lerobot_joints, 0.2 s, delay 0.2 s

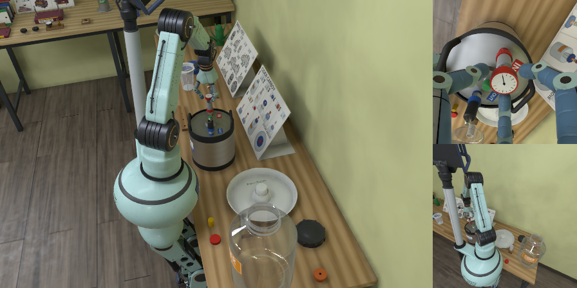R joints -58 25 111 -5 42 69, 239 394 319, 0 1 -100, 99 -12 0, 43, tips 0 -31 146, 25 14 146, -25 14 146. Torso joints 318. Base. Camera 15 -1169 1460, 11 73 -67, 98 -21 -6
{"j1.pos": -58.5, "j2.pos": 24.7, "j3.pos": 111.1, "j4.pos": -5.3, "j5.pos": 41.6, "j6.pos": 69.3, "grip.pos": 30, "thumb_x.pos": 0.0, "thumb_y.pos": -30.5, "thumb_z.pos": 146.2, "index_x.pos": 24.8, "index_y.pos": 14.3, "index_z.pos": 146.3, "middle_x.pos": -25.2, "middle_y.pos": 14.4, "middle_z.pos": 146.1, "t1.pos": 317.6, "forward.pos": 0.0, "left.pos": 0.0, "turn_left.pos": 0.0}

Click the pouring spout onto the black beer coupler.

{"j1.pos": -58.5, "j2.pos": 24.3, "j3.pos": 110.9, "j4.pos": -5.2, "j5.pos": 42.2, "j6.pos": 69.3, "grip.pos": 34, "thumb_x.pos": 0.0, "thumb_y.pos": -32.3, "thumb_z.pos": 146.2, "index_x.pos": 27.9, "index_y.pos": 16.1, "index_z.pos": 146.3, "middle_x.pos": -27.7, "middle_y.pos": 16.2, "middle_z.pos": 146.1, "t1.pos": 317.6, "forward.pos": 0.0, "left.pos": 0.0, "turn_left.pos": 0.0}
